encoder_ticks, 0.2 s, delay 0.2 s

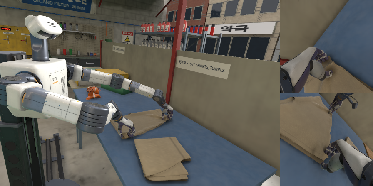R joints 83 16 -108 106 -141 62 -104, 490 62 24, 2 -4 -100, 86 51 0, 36, tips 15 21 124, 21 72 125, 4 72 125, -12 72 121, -28 74 109. L joints 78 23 -92 32 -121 51 -138, 786 355 22, -5 13 -99, -94 -35 0, 40, tips 15 -19 124, 21 -74 126, 4 -75 125, -13 -75 122, -28 -77 109. Torso joints 662. Base. Camera 550 -807 580, 1 95 -30, 100 2 8
2995,2231,821,3254,449,2754,869,36,15,21,124,21,72,125,4,72,125,-12,72,121,-28,74,109,2930,2309,1001,2416,670,2625,477,40,15,-19,124,21,-74,126,4,-75,125,-13,-75,122,-28,-77,109,662,0,0,2048

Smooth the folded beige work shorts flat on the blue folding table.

2991,2233,818,3257,442,2754,873,35,15,21,125,21,72,125,4,72,125,-13,72,122,-28,74,110,2926,2286,1008,2365,682,2610,447,40,15,-19,124,21,-74,126,4,-75,125,-12,-75,122,-28,-77,109,662,0,0,2048
